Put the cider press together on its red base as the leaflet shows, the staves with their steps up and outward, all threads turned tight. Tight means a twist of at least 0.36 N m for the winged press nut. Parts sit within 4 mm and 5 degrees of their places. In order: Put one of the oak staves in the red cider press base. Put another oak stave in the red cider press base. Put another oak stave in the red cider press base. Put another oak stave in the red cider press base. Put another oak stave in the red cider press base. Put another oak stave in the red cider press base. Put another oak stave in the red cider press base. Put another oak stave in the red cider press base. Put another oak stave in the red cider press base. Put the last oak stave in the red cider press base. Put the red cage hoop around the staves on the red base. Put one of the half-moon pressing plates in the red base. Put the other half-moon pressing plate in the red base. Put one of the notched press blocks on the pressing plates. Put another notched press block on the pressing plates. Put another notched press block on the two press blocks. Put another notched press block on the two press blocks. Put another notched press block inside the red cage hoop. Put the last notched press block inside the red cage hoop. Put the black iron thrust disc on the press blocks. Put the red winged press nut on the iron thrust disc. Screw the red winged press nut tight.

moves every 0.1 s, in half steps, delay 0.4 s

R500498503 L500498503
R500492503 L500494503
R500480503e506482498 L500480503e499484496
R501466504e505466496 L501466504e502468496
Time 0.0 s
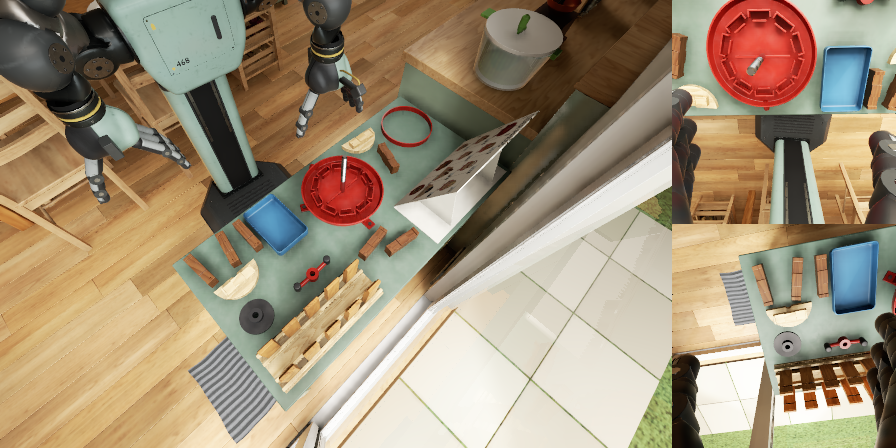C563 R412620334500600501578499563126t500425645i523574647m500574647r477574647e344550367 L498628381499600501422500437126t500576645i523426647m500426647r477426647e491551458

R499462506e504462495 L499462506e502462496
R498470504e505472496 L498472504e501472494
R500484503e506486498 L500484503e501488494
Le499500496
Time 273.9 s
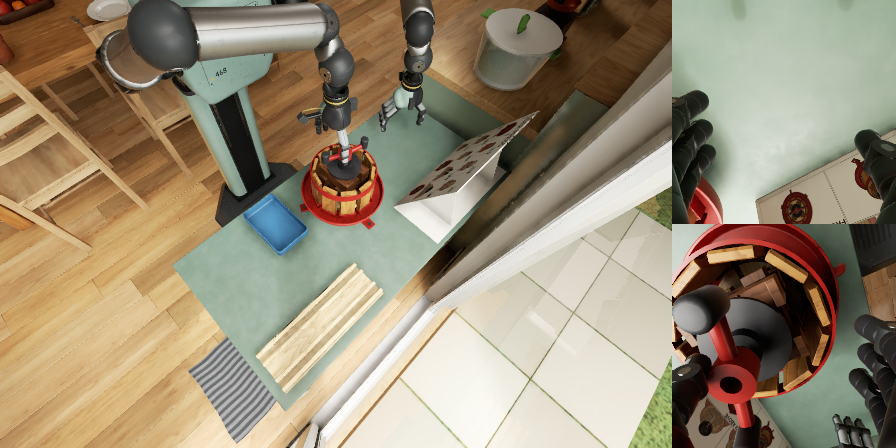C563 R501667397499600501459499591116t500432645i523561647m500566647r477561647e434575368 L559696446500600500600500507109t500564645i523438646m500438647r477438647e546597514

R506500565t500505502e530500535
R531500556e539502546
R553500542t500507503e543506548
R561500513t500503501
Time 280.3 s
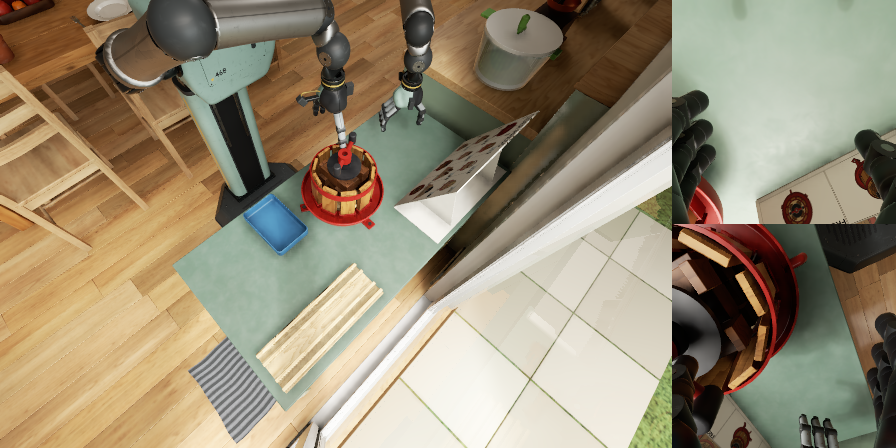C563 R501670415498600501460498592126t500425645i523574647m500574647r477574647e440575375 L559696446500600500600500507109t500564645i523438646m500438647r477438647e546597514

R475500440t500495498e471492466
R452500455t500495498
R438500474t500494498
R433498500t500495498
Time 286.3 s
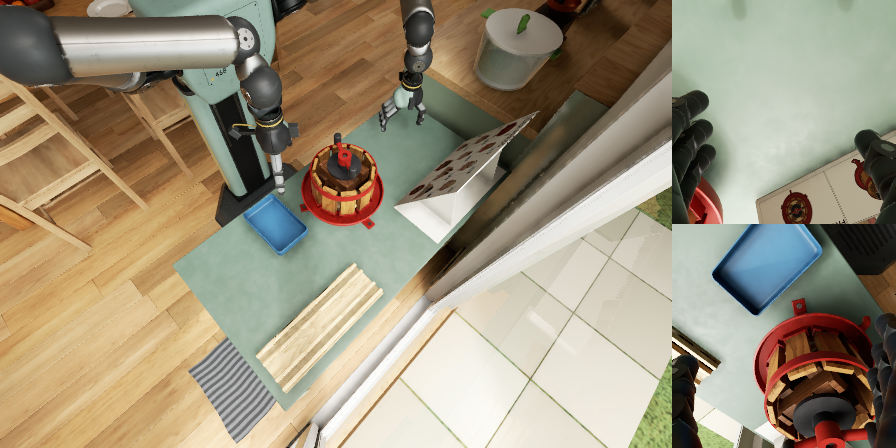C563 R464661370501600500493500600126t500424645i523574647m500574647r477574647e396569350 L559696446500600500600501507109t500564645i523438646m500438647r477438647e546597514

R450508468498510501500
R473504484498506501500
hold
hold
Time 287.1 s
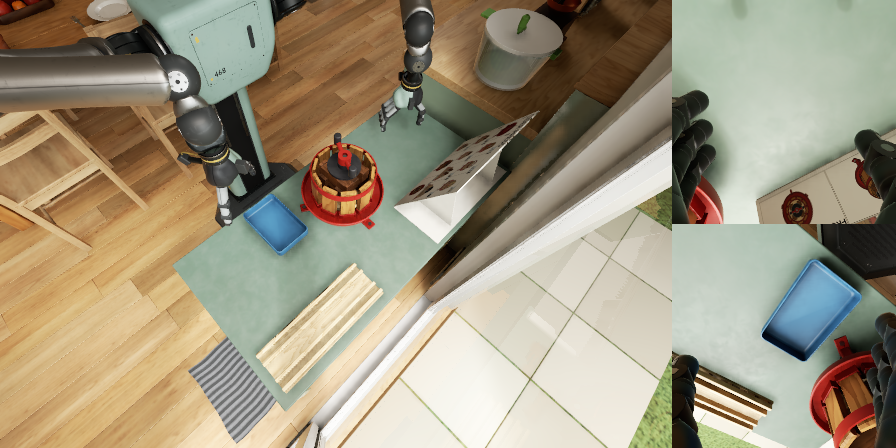C563 R440666354501600500512500599126t500424645i523574647m500574647r477574647e367578343 L559696446500600500600500507109t500564645i523438646m500438647r477438647e546597514

R501498502
hold
hold
hold
hold
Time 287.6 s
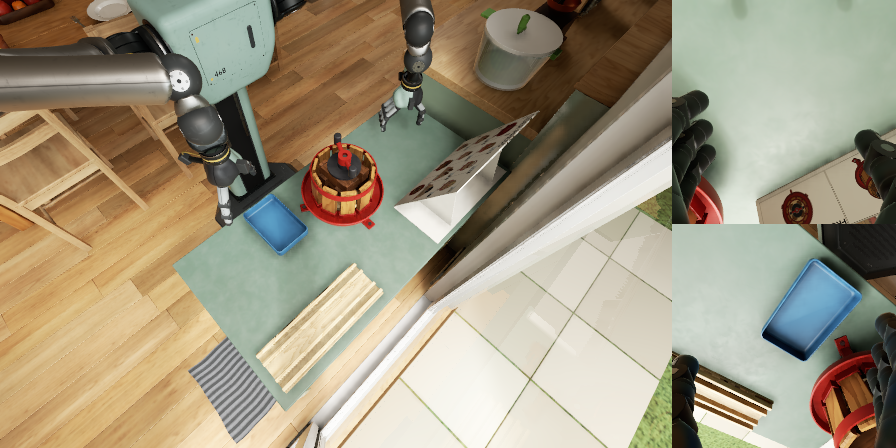C563 R440665354500600500512500599126t500424645i523574647m500574647r477574647e368578343 L559696446500600500600500507109t500564645i523438646m500438647r477438647e547597514

hold
hold
hold
hold
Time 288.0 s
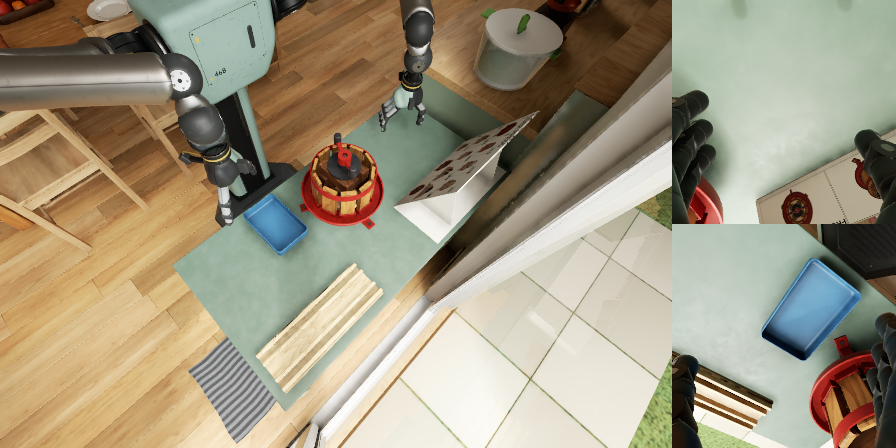C563 R441665354500600500512500599126t500424645i523574647m500574647r477574647e368578343 L559696446500600500600500507109t500564645i523438646m500438647r477438647e546597514

hold
hold
hold
hold
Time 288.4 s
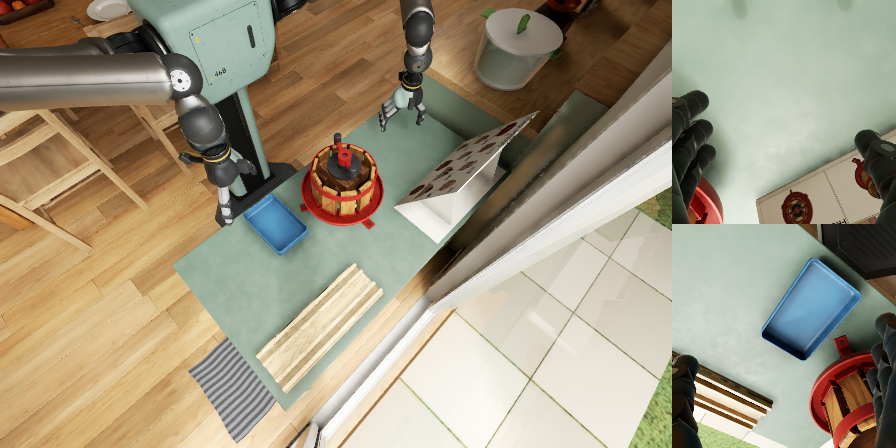C563 R441665354500600500512500599126t500424645i523574647m500574647r477574647e368578343 L559696446500600500600500507109t500564645i523438646m500438647r477438647e547597514

done
